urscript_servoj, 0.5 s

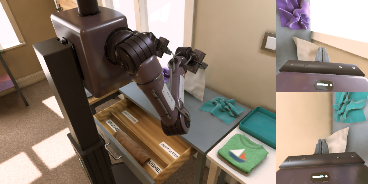R joints 12 20 -37 113 26 -70 -74, 578 -116 1047, 76 -1 -65, -65 0 -76, 2. L joints 25 40 -42 115 -22 -68 -15, 578 138 1050, 77 0 -64, 64 0 77, 2. Torso joints 848. Base. Camera -241 -682 1613, 45 67 -59, 79 -61 -10
servoj([0.2146, 0.3545, -0.6406, 1.9682, 0.4500, -1.2184, -1.2921]) # right
rq_move(250) # right
servoj([0.4401, 0.6922, -0.7314, 1.9991, -0.3887, -1.1839, -0.2560]) # left
rq_move(251) # left
set_torso([0.848])
set_base([0.000, 0.000, 0.0000])

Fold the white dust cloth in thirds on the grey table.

servoj([0.3282, 0.2501, -0.5559, 1.7999, 0.3348, -1.1413, -1.2906]) # right
rq_move(246) # right
servoj([0.5890, 0.6281, -0.7711, 1.8253, -0.3441, -1.1073, -0.3179]) # left
rq_move(247) # left
set_base([0.000, 0.000, -0.0001])
